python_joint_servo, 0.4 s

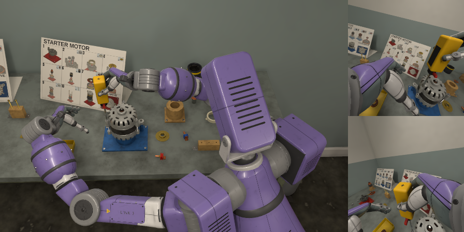R joints 117 0 -62 80 33 -76 100, 640 177 337, 33 63 -70, 94 -30 17, 35, tips 23 29 126, 21 80 127, 3 77 128, -13 74 124. L joints 98 48 -33 62 98 -78 12, 637 280 241, -10 -70 -71, -99 14 0, 96, tips 15 13 123, 21 -105 124, 4 -107 125, -13 -107 122. Torso joints 378. Base. Camera -218 508 1151, 54 -42 -73, -60 -80 2
right.servo_j([2.048, 0.008, -1.078, 1.391, 0.571, -1.325, 1.750])
right.gripper.move(0.035)
right.move_thumb(0.023, 0.029, 0.126)
right.move_index(0.021, 0.080, 0.127)
right.move_middle(0.003, 0.077, 0.128)
right.move_ring(-0.013, 0.074, 0.124)
left.servo_j([1.709, 0.836, -0.582, 1.090, 1.703, -1.359, 0.209])
left.gripper.move(0.096)
left.move_thumb(0.015, 0.013, 0.123)
left.move_index(0.021, -0.105, 0.124)
left.move_middle(0.004, -0.107, 0.125)
left.move_ring(-0.013, -0.107, 0.122)
torso.move(0.378)
base.move(0.000, 0.000, 0.000)

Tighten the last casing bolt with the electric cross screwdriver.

right.servo_j([2.050, 0.055, -1.016, 1.350, 0.745, -1.192, 1.507])
right.gripper.move(0.020)
right.move_thumb(0.019, 0.067, 0.111)
right.move_index(0.021, 0.062, 0.124)
right.move_middle(0.004, 0.062, 0.124)
right.move_ring(-0.012, 0.061, 0.121)
left.servo_j([1.707, 0.838, -0.582, 1.094, 1.704, -1.359, 0.211])
left.move_middle(0.004, -0.106, 0.125)
left.move_ring(-0.013, -0.107, 0.121)
